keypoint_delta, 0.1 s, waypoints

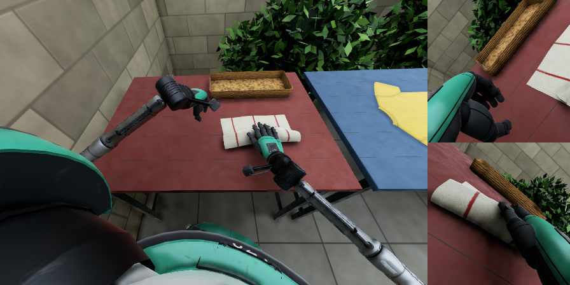R 161 518 329, -3 93 38, -3 -38 93, 29, tips 56 104 74, 27 142 98, 4 154 102, -18 145 98, -40 125 82. L -61 403 426, -1 99 14, -33 13 -93, 31, tips 15 -24 124, 21 -70 125, 4 -69 125, -12 -70 121, -27 -71 109. Base. Camera 512, -3 81 58, 100 4 0

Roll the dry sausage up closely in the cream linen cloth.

R506509557480501490484501500t500500500i500502499r500499500l500494507 L501501501500500495503499503t500501500i500500501m500500500r500500500 B500501500
